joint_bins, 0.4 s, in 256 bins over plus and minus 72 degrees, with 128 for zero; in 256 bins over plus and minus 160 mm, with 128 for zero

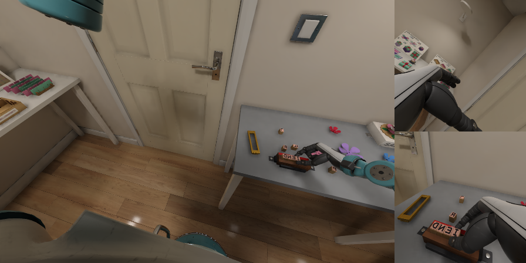R joints 43 63 -57 88 94 -27 16, 528 -299 45, 0 58 -82, 100 -1 0, 8, tips 15 30 124, 16 61 126, 7 44 63. L joints -4 147 32 134 -115 106 28, 451 368 542, 93 35 -10, 35 -94 0, 96, tips 15 12 123, 21 -106 124, 4 -106 125. Torso joints 311. Base. Camera 141 20 561, 62 17 -77, 26 -96 0

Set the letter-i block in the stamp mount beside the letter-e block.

129 128 128 129 127 128 130 35 129 124 128 127 133 128 128 128 128 128 128 128 128 128 128 128 255 128 128 128 128 128 128 128 128 128 128 128 128 128
